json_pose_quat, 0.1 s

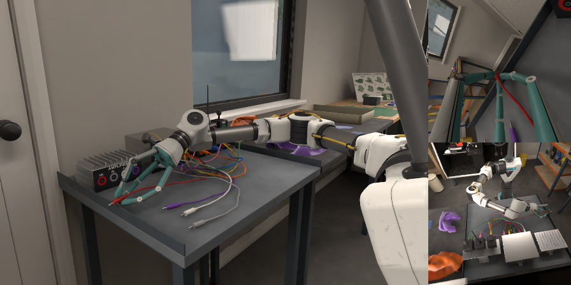R 687 182 38, -1 87 -49, 0 -49 -87, 7, tips 0 -18 199, 4 3 199, -5 3 200. Base. Camera 88 523 357, 64 -72 -26, -75 -66 0
{"arm": {"position": [0.687, 0.182, 0.038], "rotation": [0.504, -0.863, 0.000, 0.003], "gripper": 0.007, "thumb": [0.000, -0.018, 0.199], "index": [0.004, 0.003, 0.199], "middle": [-0.005, 0.003, 0.200]}, "base": [0.000, 0.000, 0.000]}

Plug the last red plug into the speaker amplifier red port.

{"arm": {"position": [0.688, 0.182, 0.040], "rotation": [0.507, -0.862, -0.001, 0.003], "gripper": 0.000, "thumb": [0.000, -0.011, 0.197], "index": [-0.003, -0.002, 0.196], "middle": [0.003, -0.002, 0.196]}}
